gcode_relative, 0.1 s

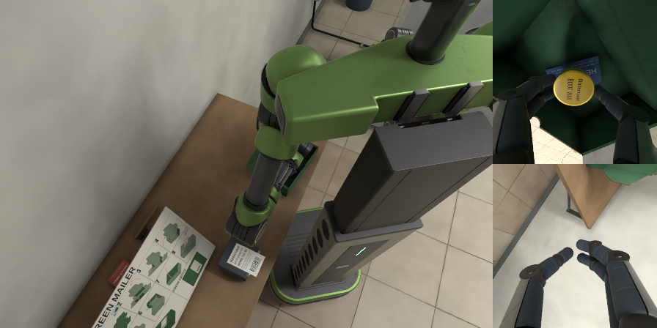R 549 -175 1026, 15 78 -61, -34 62 71, 4, tips 0 -11 145, 12 11 147, -12 10 146. L 257 129 859, 0 0 -100, 100 -1 0, 53, tips 0 35 145, 12 -36 147, -12 -36 147. Base. Camera -374 395 2043, 48 -7 -88, -17 -99 -1

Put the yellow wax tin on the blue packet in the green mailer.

T1 G91 G1 X0.0 Y0.0 Z0.0 A0.0 B0.0 C0.0 S4.1
T2 G91 G1 X-0.3 Y-0.1 Z-3.7 A0.0 B0.0 C0.0 S38.5
